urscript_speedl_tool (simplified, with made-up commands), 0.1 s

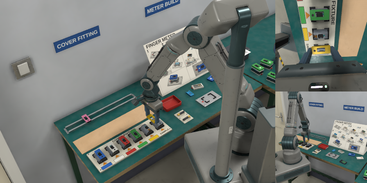R -18 1096 1150, 0 100 1, -61 -1 79, 59. Base. Camera 1174, -5 63 78, 100 8 0

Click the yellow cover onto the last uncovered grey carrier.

speedl(in_tool([0.091, 0.001, 0.057, 0.03, -0.02, 0.04]), a=5)
rq_move(141)
set_base([0.000, 0.000, 0.00])
